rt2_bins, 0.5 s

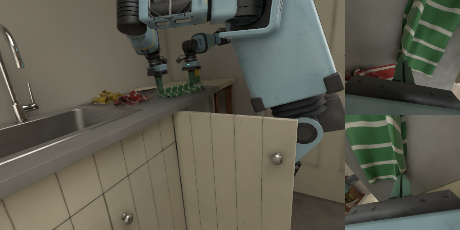R 431 -148 951, 2 2 -100, 97 -24 1, 3. L 499 84 953, -2 -8 -100, -97 23 0, 3. Base. Camera -90 838 1064, 56 -79 -26, -83 -55 -12

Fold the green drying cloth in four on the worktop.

0 124 129 117 128 128 128 255 126 128 114 128 128 128 242 128 128 128
